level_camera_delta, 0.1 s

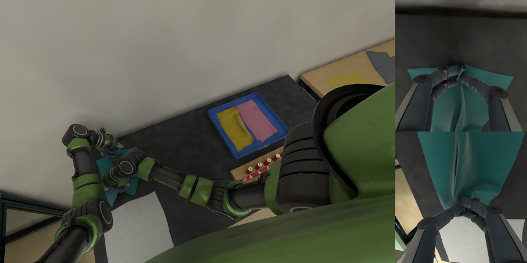R -337 808 184, -21 97 -8, 90 22 36, 0, tips 0 -5 143, 12 6 145, -12 6 145. L -408 848 365, -1 100 -1, 93 1 37, 0, tips 0 6 139, 12 -10 142, -12 -10 143. Base. Camera 861, 0 86 50, 100 0 0

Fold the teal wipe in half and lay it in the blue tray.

R500500500t500524485i500480489m500480489 L500499500500500500505t500505503i500497502m500497502 B500500500
